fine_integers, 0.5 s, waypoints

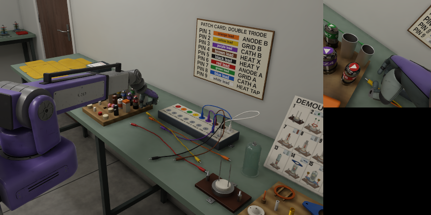R 760 168 45, 0 10 -99, 97 -23 -2, 8, tips 18 29 104, 18 67 106, 6 36 86, -9 32 78, -18 32 70. Base. Camera -275 -760 708, 70 57 -43, 63 -78 1
76013,16758,4492,-23959,-19019,-992,758,1778,2898,10430,1750,6719,10560,646,3593,8636,-899,3171,7820,-1849,3198,6996,0,0,0

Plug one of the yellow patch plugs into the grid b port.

74838,11848,5151,-23966,-18436,-1033,721,1778,2891,10472,1770,6639,10487,647,3642,8707,-904,3165,7777,-1768,3259,6997,-12,-7,1
